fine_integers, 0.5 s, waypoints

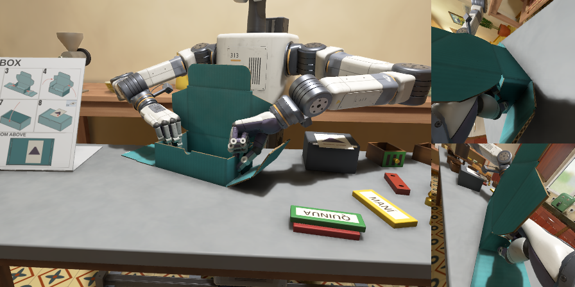R 537 -20 28, -4 31 -95, 32 90 28, 0, tips 13 40 123, 17 51 125, 6 45 63, -10 43 56, -22 42 50. L 580 186 34, 51 -14 -85, 11 99 -10, 0, tips 15 -43 122, 19 -54 127, 6 -45 62, -10 -43 56, -22 -41 51. Base. Camera 1151 444 287, -83 -46 -31, -49 87 1
53737,-1985,2828,-4802,-29746,-4669,0,1252,3956,12331,1720,5084,12549,644,4465,6305,-1016,4293,5612,-2178,4186,5034,57997,18560,3395,1062,25900,-1687,0,1500,-4292,12242,1900,-5446,12652,644,-4484,6228,-1018,-4325,5627,-2170,-4138,5116,0,0,0

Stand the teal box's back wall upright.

53857,-1930,1673,-4773,-29429,-4783,28,1758,6553,11132,2220,2282,11049,645,4472,6304,-1032,4315,5610,-2156,4194,5051,57974,18500,3614,1082,26757,-1468,1851,1567,-2296,12377,1416,-7269,12491,645,-4319,7050,-1016,-4163,6092,-2173,-4028,5474,4,0,-1
